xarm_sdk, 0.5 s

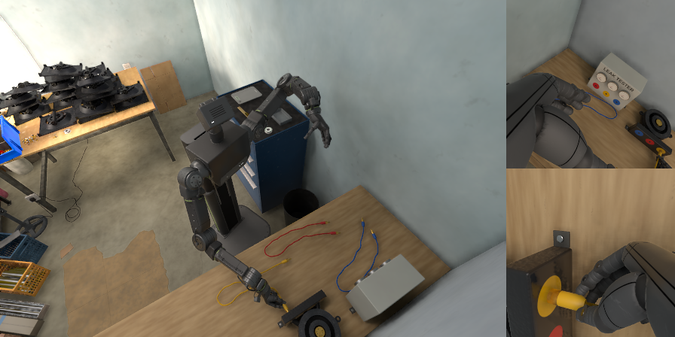R 657 -284 54, 89 39 -25, -12 -33 -94, 5, tips 9 29 104, 20 48 106, 6 45 106, -8 36 47, -18 35 43. L 444 227 559, 20 -82 -54, -83 -43 36, 81, tips 13 10 103, 18 -89 104, 3 -89 105, -11 -90 102, -24 -88 86. Base. Camera 777 -468 1296, -47 43 -77, 75 66 -8
right.set_servo_cartesian([657.2, -283.6, 54.0, -104.6, -14.3, -62.9])
right.set_gripper_position(53)
right.move_thumb(9.1, 28.6, 104.4)
right.move_index(20.5, 48.0, 105.6)
right.move_middle(6.2, 44.6, 105.7)
right.move_ring(-8.4, 36.2, 47.0)
right.move_little(-18.1, 35.0, 42.6)
left.set_servo_cartesian([443.7, 227.1, 559.3, 146.4, -50.0, -35.4])
left.set_gripper_position(850)
left.move_thumb(12.7, 10.3, 103.3)
left.move_index(17.8, -89.0, 104.3)
left.move_middle(3.3, -89.5, 105.3)
left.move_ring(-10.6, -90.1, 102.1)
left.move_little(-23.6, -87.9, 85.7)
base.move(0.0, 0.0, 0.0)

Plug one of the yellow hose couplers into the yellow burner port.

right.set_servo_cartesian([655.9, -283.2, 55.3, -106.6, -15.6, -61.1])
right.set_gripper_position(272)
right.move_thumb(12.7, 17.7, 104.4)
right.move_index(20.9, 60.8, 105.5)
right.move_middle(5.2, 60.2, 105.6)
right.move_ring(-8.4, 33.4, 53.2)
right.move_little(-17.6, 33.4, 48.1)
left.set_servo_cartesian([443.6, 226.8, 559.4, 146.5, -50.0, -35.5])
base.move(-0.1, 0.0, 0.0)
